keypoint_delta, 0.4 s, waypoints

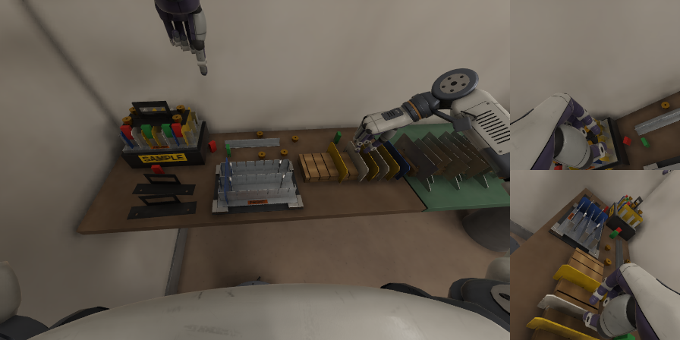R 341 381 387, -8 100 0, -99 -8 6, 4, tips 15 34 125, 16 61 126, 6 44 74, -10 40 66, -21 39 60. L -114 149 412, 1 100 0, 23 0 -97, 4, tips 15 -33 125, 15 -61 125, 6 -44 74, -10 -40 66, -21 -39 60. Base. Head -4 52. Camera 477, 0 78 62, 100 0 0

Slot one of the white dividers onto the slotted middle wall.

R499523500505500500496499500t500499500i500500500m500500500r500500499l500500500 L500500500500501504502501496t500500500i500500500m500500500r500500499l500500500
